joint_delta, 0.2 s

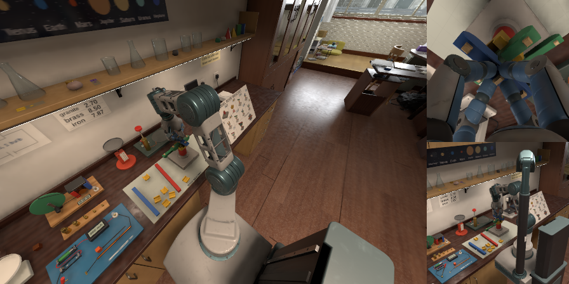R joints 55 -58 17 99 23 61 -22, 542 -193 207, 2 -19 -98, 100 9 1, 13, tips 0 -15 157, 15 0 157, 0 17 157, -14 0 157. Torso joints 564. Base. Camera -5 104 777, 47 -51 -72, -74 -68 0

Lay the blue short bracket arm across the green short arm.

R503499503507491491507487t500525484i463500471m500461470r537500471 B500500500
